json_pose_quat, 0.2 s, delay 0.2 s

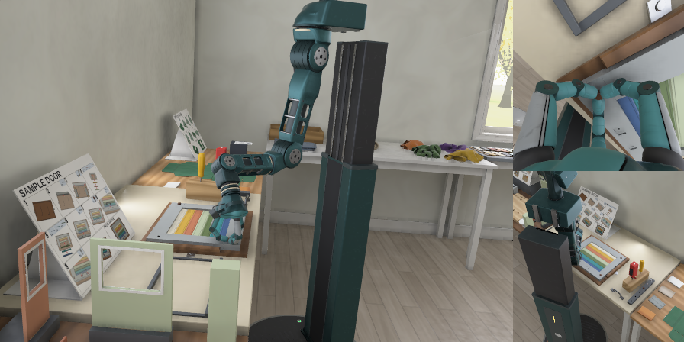R 377 185 827, 0 1 -100, 17 -99 -1, 6, tips 0 -11 133, 10 6 133, -10 6 133. Base. Camera 731 1417 1379, -32 -92 -24, -95 31 7
{"arm": {"position": [0.377, 0.185, 0.827], "rotation": [0.003, -0.996, -0.086, -0.002], "gripper": 0.006, "thumb": [0.000, -0.011, 0.133], "index": [0.010, 0.006, 0.133], "middle": [-0.010, 0.006, 0.133]}, "base": [0.000, 0.000, 0.000]}

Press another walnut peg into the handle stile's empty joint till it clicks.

{"arm": {"position": [0.377, 0.184, 0.813], "rotation": [0.001, -0.996, -0.086, 0.002], "gripper": 0.000, "thumb": [0.000, 0.004, 0.123], "index": [-0.010, -0.005, 0.117], "middle": [0.009, -0.005, 0.116]}}
